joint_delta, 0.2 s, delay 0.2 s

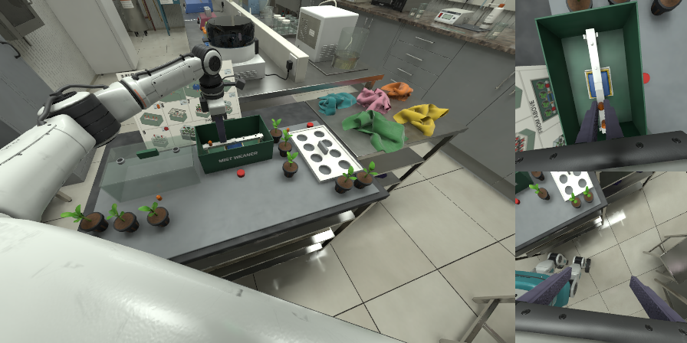R joints 16 134 17 108 -36 103 -155, 273 -346 434, 0 0 -100, 0 -100 0, 128. L joints 78 34 -72 62 76 -95 -31, 591 288 100, 0 0 -100, -84 -54 0, 13. Torso joints 365. Base. Head 16 52. Camera 143 21 527, 60 17 -78, 28 -96 0

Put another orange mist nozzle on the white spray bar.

R499499499503499497501500 L498498484494507516499487 T502 B500500500 E499500
